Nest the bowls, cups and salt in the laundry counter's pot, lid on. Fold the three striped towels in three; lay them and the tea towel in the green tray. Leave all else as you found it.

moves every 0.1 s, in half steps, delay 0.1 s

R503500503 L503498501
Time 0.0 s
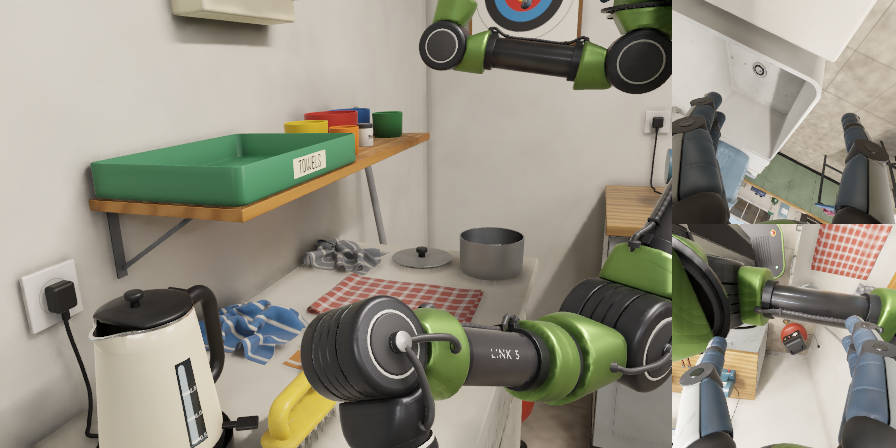C515 R619469550499600500401499517126t500425646i512574647m488574647e564488568 L500606330461588472592533478126t500575645i512426647m488426647e578572393

R503496503 L503494501
R503488503e499492498 L503486501e497486499
R504476500e499478498 L503472501e498474501
R504460500e499464498 L503458501e498458501
R504446500e499450498 L503444501e497448499
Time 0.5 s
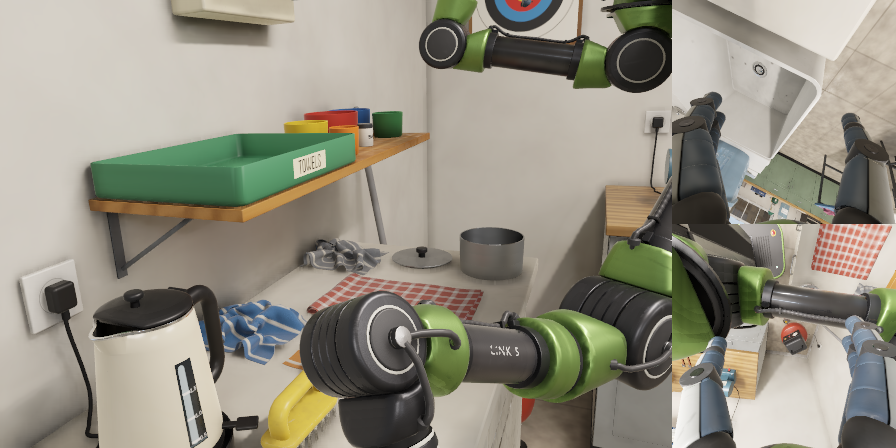C515 R619468550500600500401500517126t500425646i512574647m488574647e564487568 L500605330461588472592533478126t500575645i512426647m488426647e578571392

R505434502e501438497 L503432501e496442500
R503434503e499440498 L503432501e496440500
R503438503e499444498 L503436501e497440499
R503442503e499446498 L503440501e498440501
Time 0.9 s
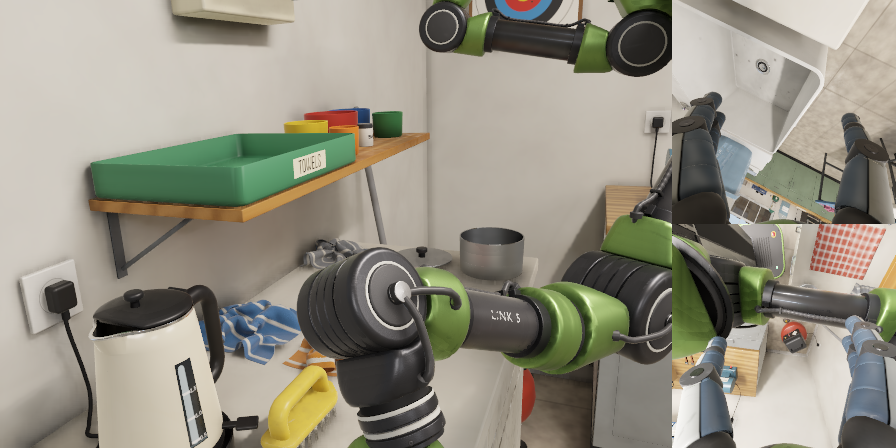C515 R619457550499600500401499517126t500425646i512574647m488574647e564475568 L500595330461588472592533477126t500575645i512426647m488426647e578561392

R503442501e499446498 L503440501e498440501
R503442501e499446498 L503438501e498440501
R503440501e499444498 L503438501e498440501
R503442503e499446498 L503440501e498440501
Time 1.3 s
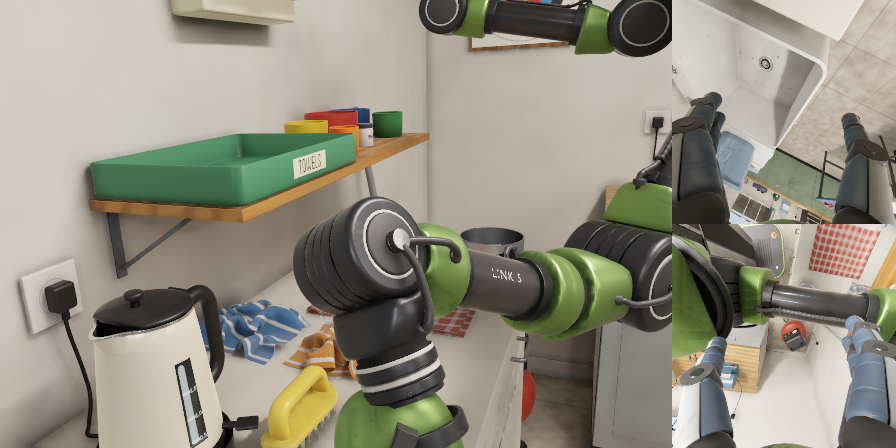C515 R619449550500600500401499517126t500425646i512574647m488574647e564469568 L500587330461588472592533477126t500575645i512426647m488426647e578554392

R503442503e499446498 L503440501e498440501
R503442503e499446498 L503440503e498440501
R503444503e499446498 L503440503e498440501
R505442502e499446498 L503440503e498440501
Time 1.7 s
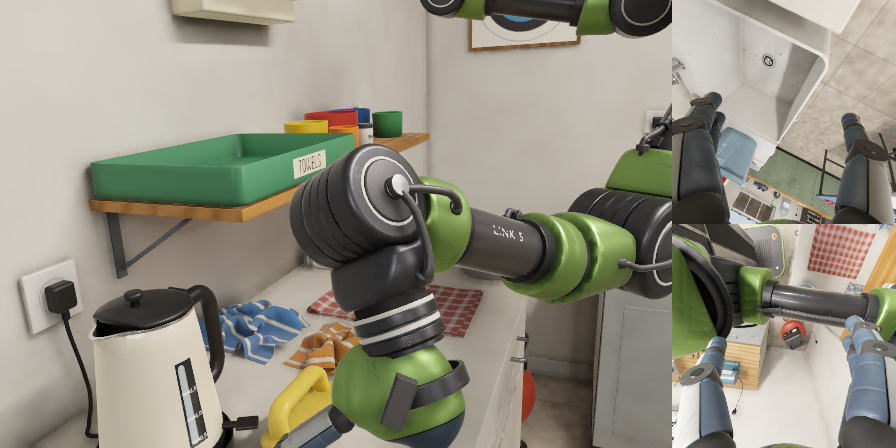C515 R619440550500600500401499517126t500425646i512574647m488574647e564460568 L500578330461588472592533478126t500575645i512426647m488426647e578545392

R505442502e499446498 L503440501e498440501
R505442502e499446498 L503440501e497440499
R503442501e499446498 L503440501e497440499
R503444501e499448498 L503442501e498440501
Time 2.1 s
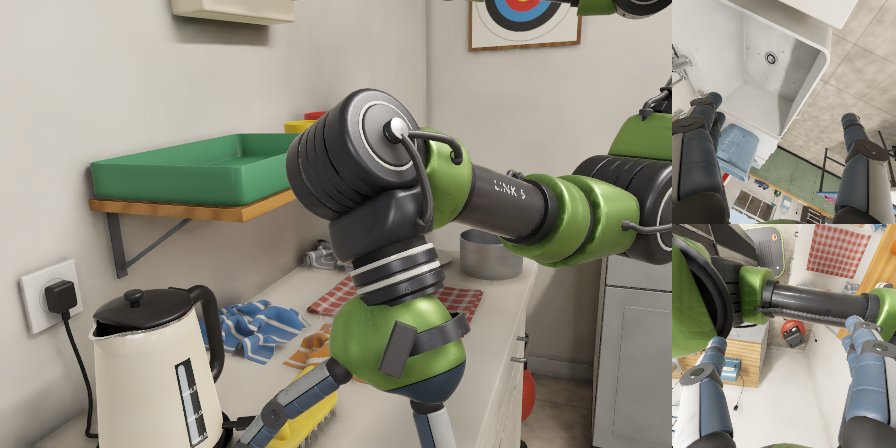C515 R619430550500600500401499517126t500425646i512574647m488574647e564448568 L500567330461588472592533478126t500575645i512426647m488426647e578534392

R503450501e497454499 L503448501e498440501
R503460503e497464499 L503458501e501448502
R505474502 L503472501e501464502
hold
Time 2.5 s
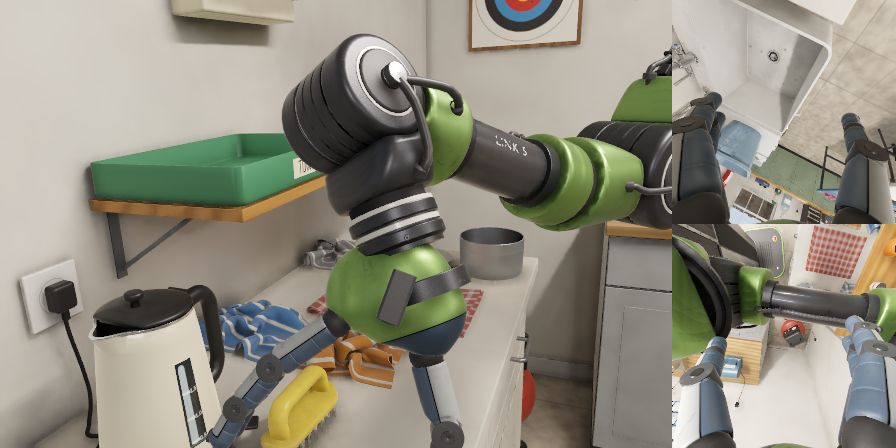C515 R619423550499600500401499517126t500425646i512574647m488574647e564442568 L500560330461588472592533478126t500575645i512426647m488426647e578527392

hold
hold
hold
B500500498
B500500487
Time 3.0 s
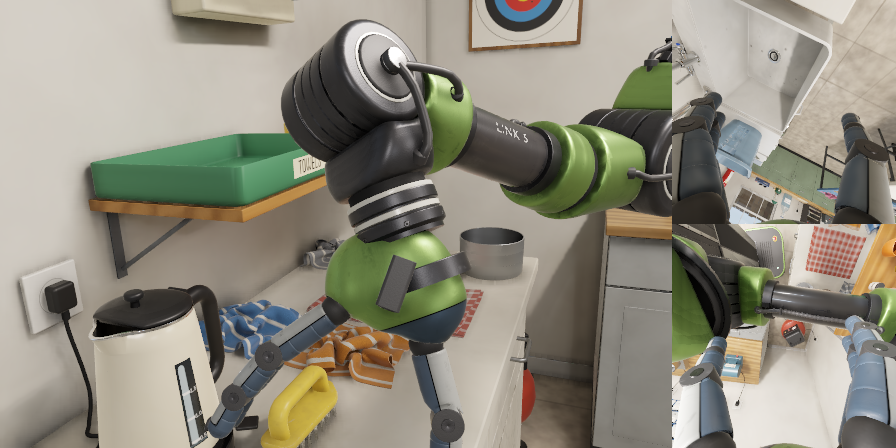C515 R619422550500600500401500517126t500425646i512574647m488574647e564441568 L500559330461588472592533477126t500575645i512426647m488426647e578525393

B500500469
B500500452
B500500441
B500500436
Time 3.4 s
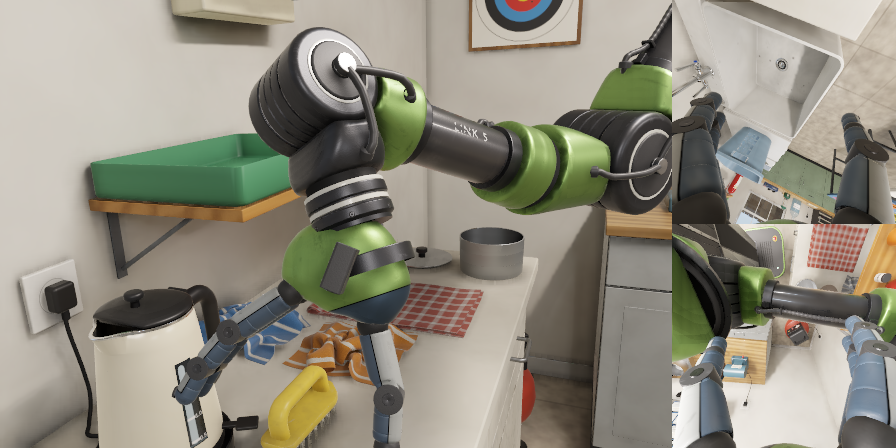C515 R627422553500600501404499526126t500425646i512574647m488574647e576441580 L486559346458588476589534469126t500575645i512426647m488426647e569525403

B500500438
B500500447
B500500463
B500500482
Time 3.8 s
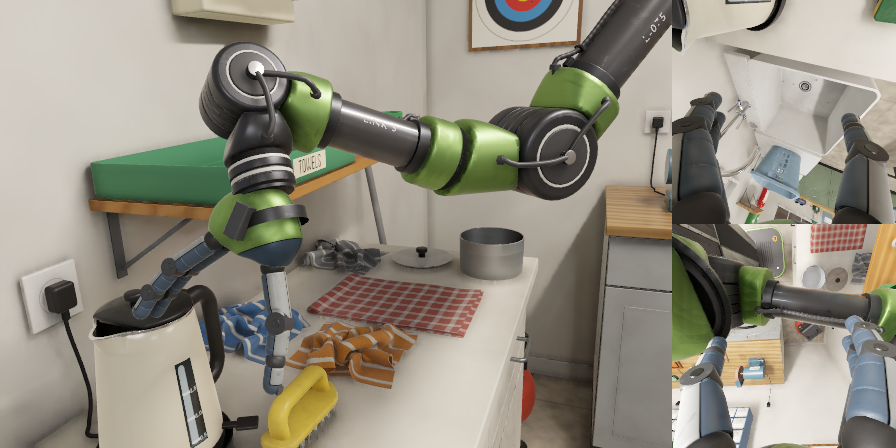C515 R639422558500600500409500541126t500425646i512574647m488574647e590441589 L469559375455588482583533455126t500575645i512426647m488426647e560525416

L502500496
hold
hold
R502500503
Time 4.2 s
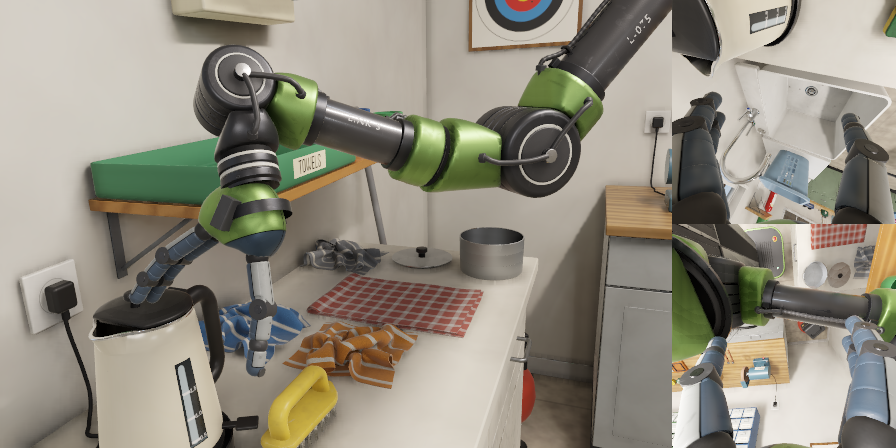C515 R642422558500600500410499544126t500425646i512574647m488574647e594441592 L466559380455588484582533453126t500575645i512426647m488426647e558525419

hold
hold
hold
hold
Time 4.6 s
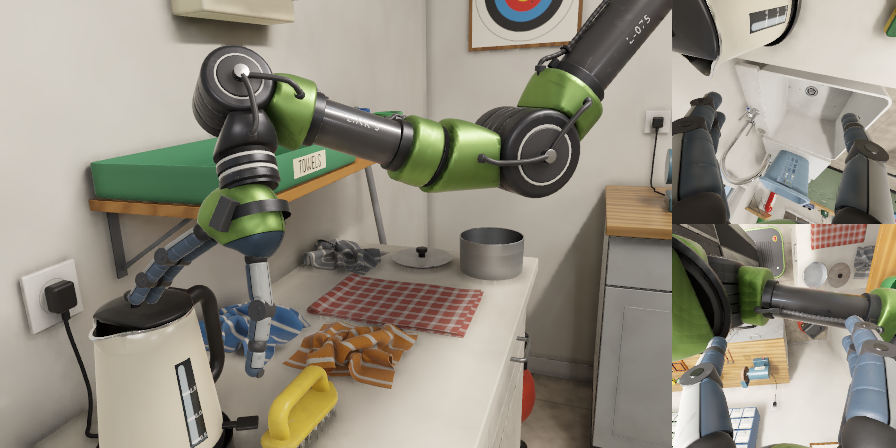C515 R641422558500600500410500544126t500425646i512574647m488574647e594441592 L466559380455588484582533453126t500575645i512426647m488426647e558525419

hold
R494496492494506499500t500507500i500493500m500493500
R483490485486512498500t500512500i500488500m500488500
R470484475475518494500i500489500m500489500
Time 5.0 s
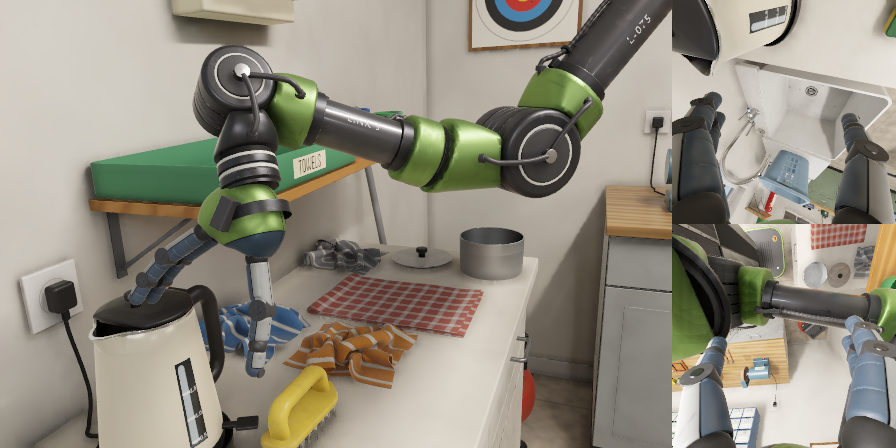C515 R641422558500600500410500544126t500426646i512572647m488572647e594441592 L466559380455588484582533453126t500575645i512426647m488426647e558525419

R460480468467524493500t500511499i500490499m500490499
R448476467464530493500t500511500i500489500m500489500
R440476469463534491500t500511500i500489500m500489500
R435474472463536491500t500512500i500488500m500488500
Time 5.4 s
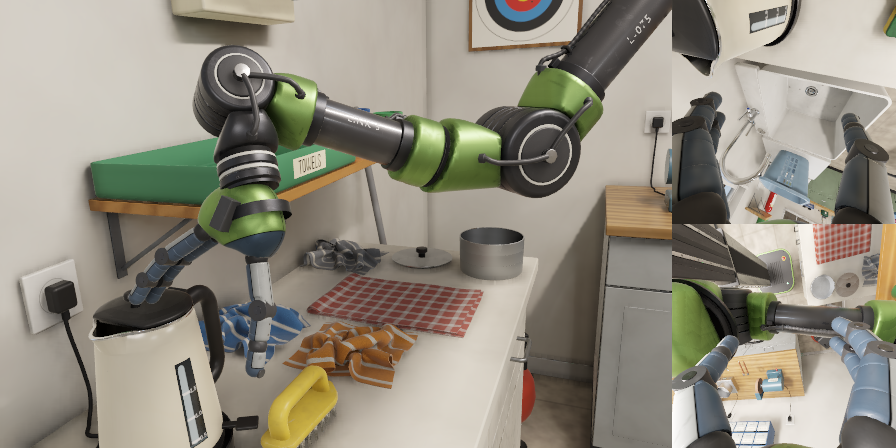C515 R635419553502599485416510553099t500441646i512558647m488558647e593444592 L466559380455588484582533453126t500575645i512426647m488426647e558525419

R430474476464536490500t500511500i500489500m500489500
R427474481465536492500t500501500i500500499m500500499
R425476485465538492500t500508500i500494500m500494500
R420478492467538490500t500503500i500497500m500497500
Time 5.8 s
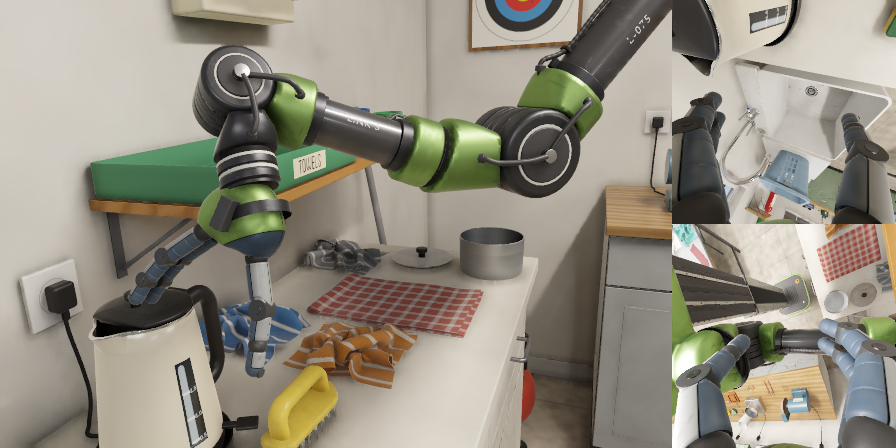C515 R622414549502593464430527566078t500452646i512547647m488547647e594451593 L466559380455588484582533453126t500575645i512426647m488426647e558525419

R416480497467540490500t500504500i500495500m500495500
R411482504469540489500t500506499i500495500m500495500
R408484506471540489500t500518497i500487499m500487499
R404488514471542489500t500505500i500496500m500496500
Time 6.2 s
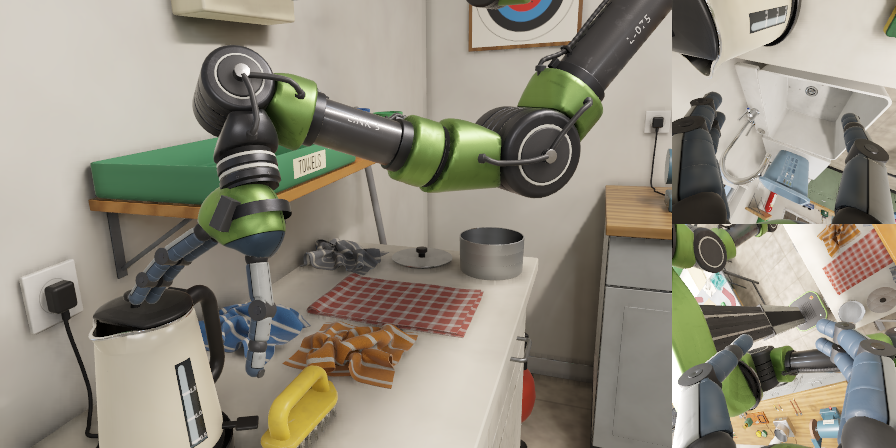C515 R608411548498585448447543573066t500458645i512542647m488542647e595457595 L466559380455588484582533453126t500575645i512426647m488426647e558525419

R402492518473542488500t500496500i500501500m500501500
R399496526474544487500
R398500532474544487500
R396506536477544487500
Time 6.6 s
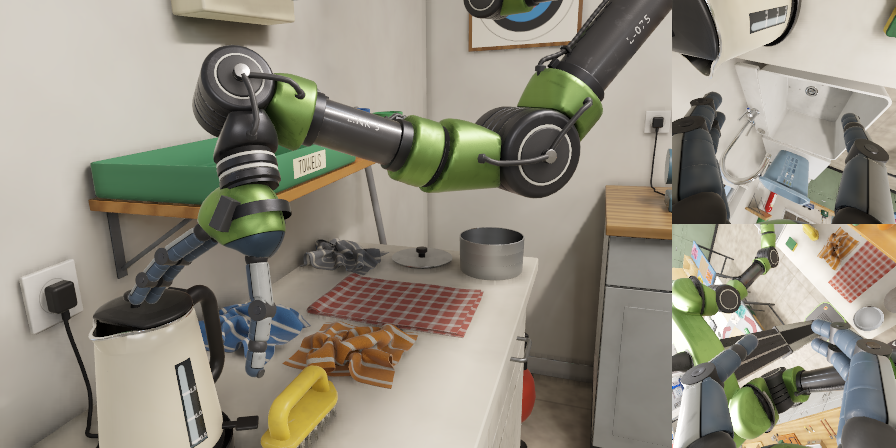C515 R594410550492578439464555575062t500460645i512539646m488539646e596461596 L466559380455588484582533453126t500575645i512426647m488426647e558525419

R395512542477544487500
R392518547480546485500
R391526553482546484500
R392532557484546482500
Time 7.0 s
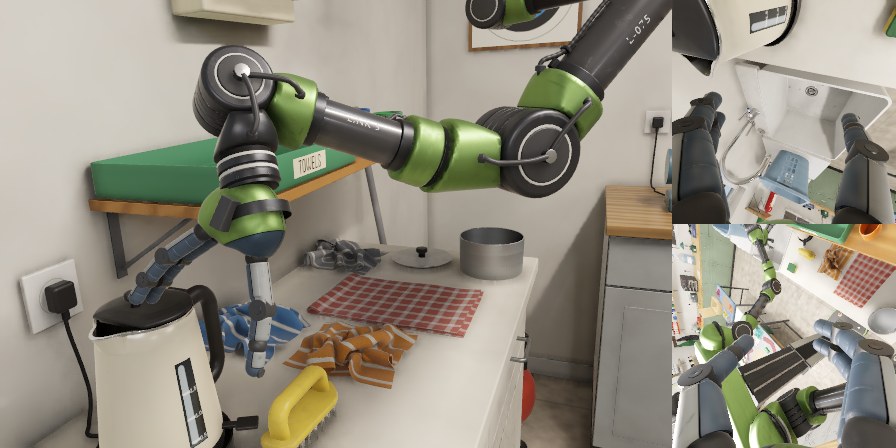C515 R575411557481571432489568573065t500458645i512540646m488540646e598468596 L466559380455588484582533453126t500575645i512426647m488426647e558525419

R392540560485546484500
R393546564486546483500
R394554566488546481500
R397560566490546480500
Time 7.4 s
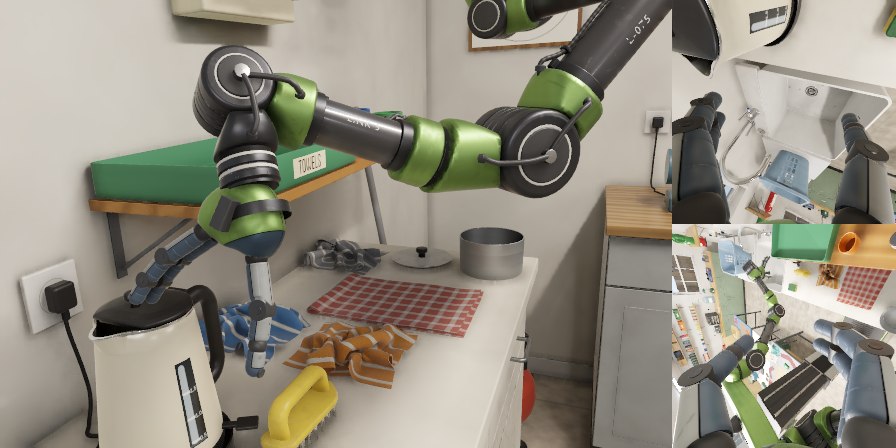C515 R560416565472567431510573567065t500458645i512540646m488540646e599473596 L466559380455588484582533453126t500575645i512426647m488426647e558525419

R400568566492544481500
R404574566495544478500
R407580566498542478500
R411586565499542476500
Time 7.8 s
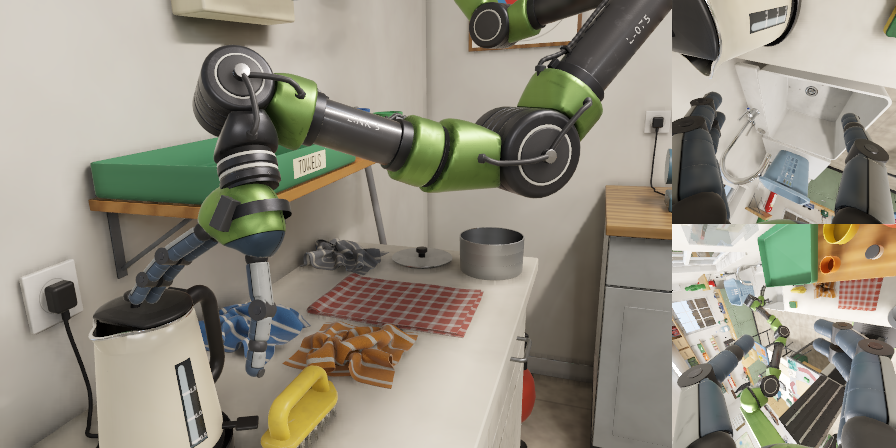C515 R541428577463568436536574557065t500458645i512540646m488540646e600479595 L466559380455588484582533453126t500575645i512426647m488426647e558525419

R414590563500540477500
R419596559501538476500
R424600555506538475500
R428606551509536473500
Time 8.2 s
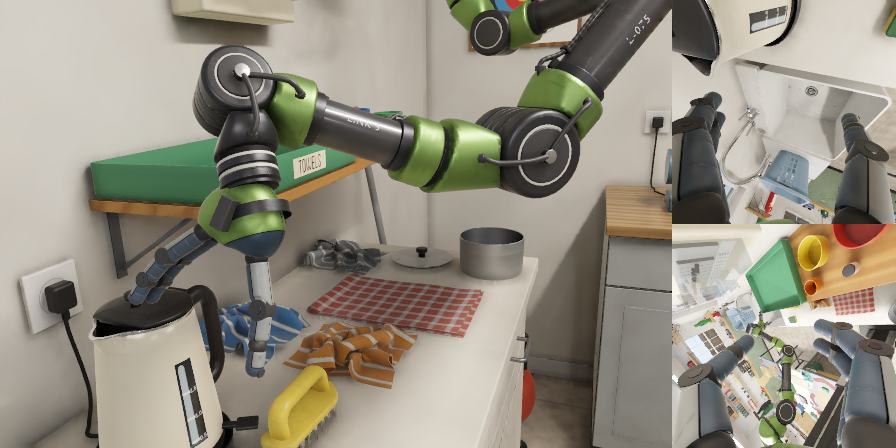C515 R527442588460572443557568546065t500458645i512540646m488540646e599483593 L466559380455588484582533453126t500575645i512426647m488426647e558525419

R433610548511534471500
R435614544513532472500
R439616538515532470500
R442620533519530470500
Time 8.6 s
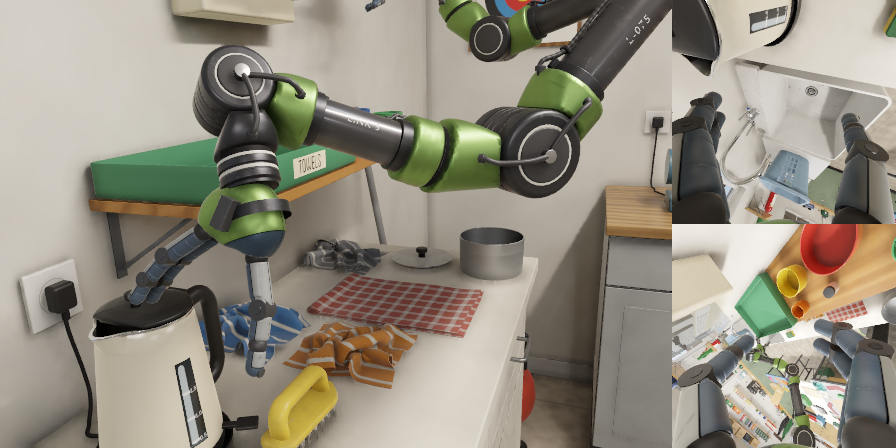C515 R517457595462579452572557539065t500458645i512540646m488540646e598485591 L466559380455588484582533453126t500575645i512426647m488426647e558525419

R445624528521530468500
R450626521525526467500
R456626515528524465500
R462622507531520465500
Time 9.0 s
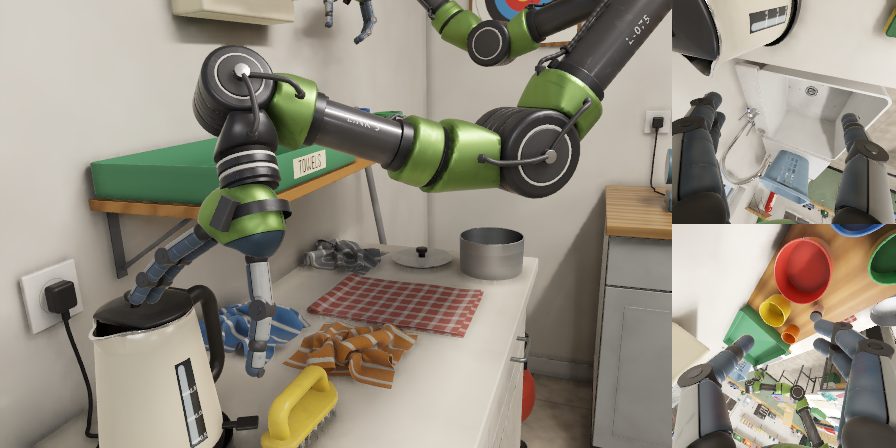C515 R507479601472590468588538530065t500458645i512540646m488540646e595488584 L466559380455588484582533453126t500575645i512426647m488426647e558525419

R468616502534518466500
R475610497537514466500
R481600495538512467500
R487582493532508472500
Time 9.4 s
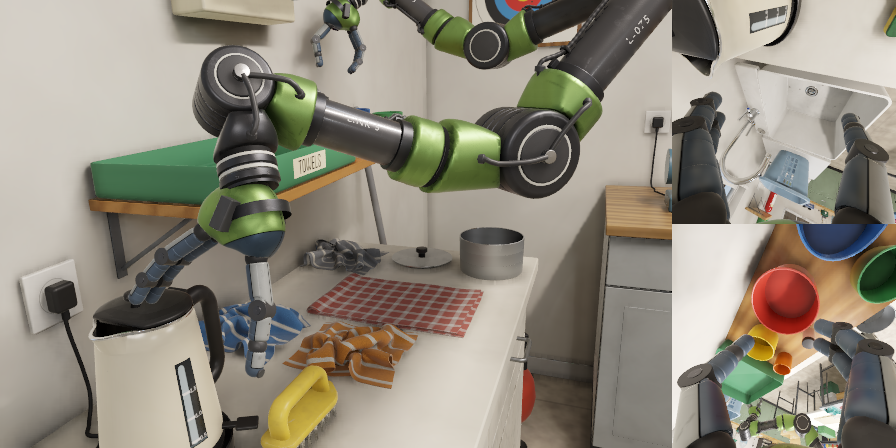C515 R502496602486598483595518526065t500458645i512540646m488540646e592489579 L466559380455588484582533453126t500575645i512426647m488426647e558525419

R492560493527506479500
R498536494
R502518499
hold
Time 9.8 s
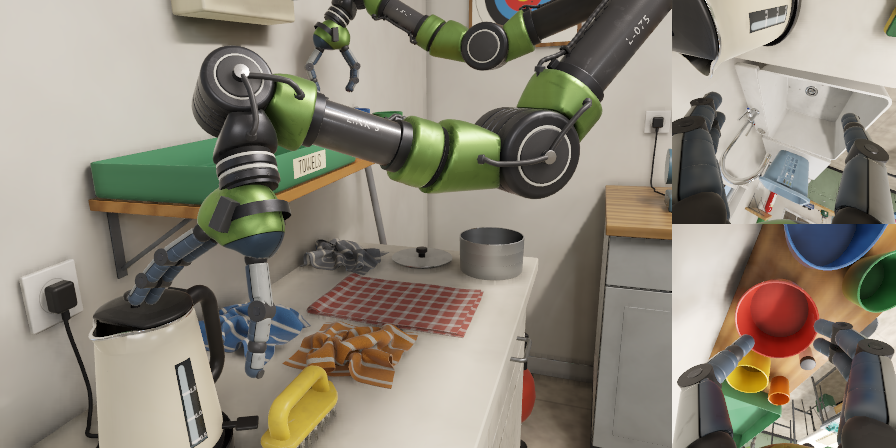C515 R500507601500600499597501523065t500458645i512540646m488540646e589490572 L466559380455588484582533453126t500575645i512426647m488426647e558525419

hold
hold
hold
hold
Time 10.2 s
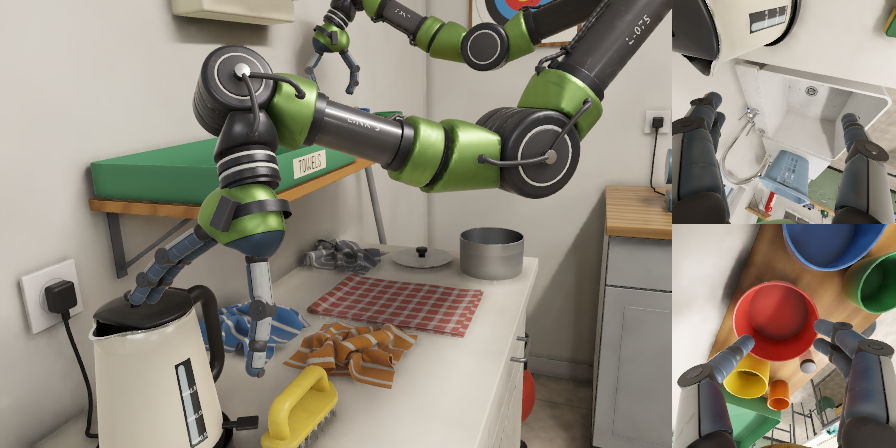C515 R500508601500600500597500523065t500458645i512540646m488540646e589490572 L466559380455588484582533453126t500575645i512426647m488426647e558525419

hold
R507496502
hold
R510496503
hold
R506498501
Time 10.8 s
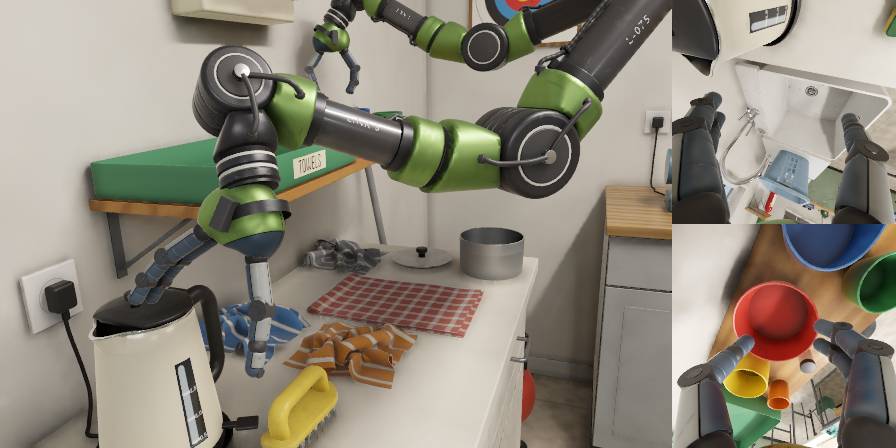C515 R500508601500600500597500523065t500458645i512540646m488540646e589490572 L466559380455588484582533453126t500575645i512426647m488426647e558525419

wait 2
R500508497t500505500i500495500m500495500
R497518492502500499500
R491532489t500505500i500495500m500495500
R488542484t500501500i500499500m500499500
